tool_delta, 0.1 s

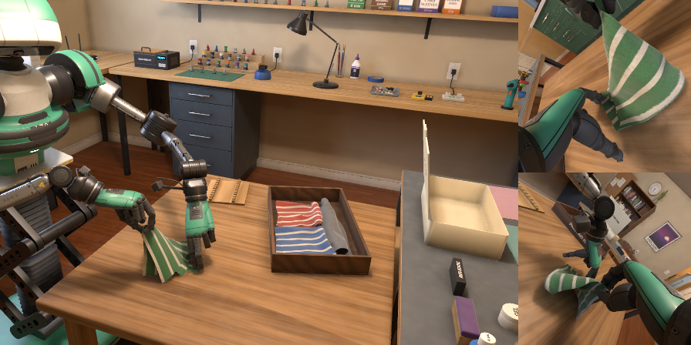R -265 553 838, 36 93 -9, 91 -34 23, 0, tips 18 46 122, 21 67 125, 6 55 125, -10 43 56, -22 42 51. L -139 663 916, 14 98 16, -10 -15 98, 96, tips 15 12 123, 24 -106 124, 6 -106 125, -10 -40 66, -21 -39 60. Base. Camera 1425, 2 42 91, 100 -4 0

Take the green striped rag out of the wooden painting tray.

R497508487503497502499t498506497i500500500m499495497r500499500l500500500 L500501502499500500500t500500501i500503501m500500500r500500500l500500500 B500500500
